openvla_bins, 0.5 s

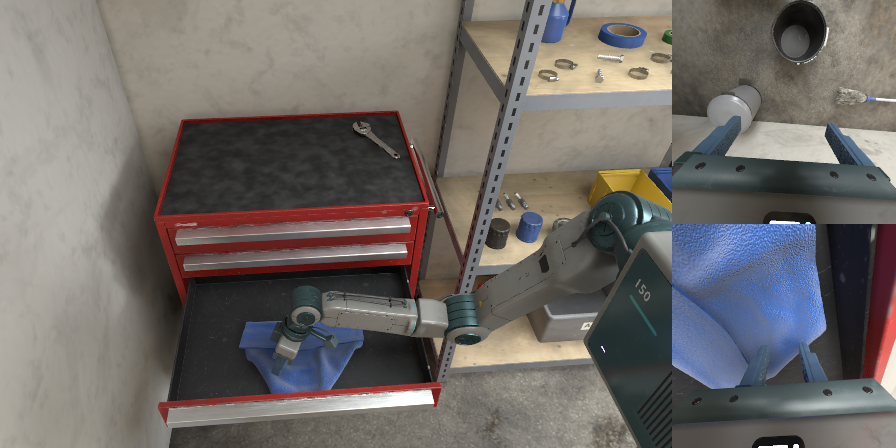R -136 336 1213, -34 75 56, -21 52 -83, 38. L -114 610 680, 0 74 68, 8 67 -74, 110. Camera 1779, 0 -74 -68

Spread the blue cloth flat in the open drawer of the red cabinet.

80 101 149 148 175 164 88 128 128 128 128 128 128 255
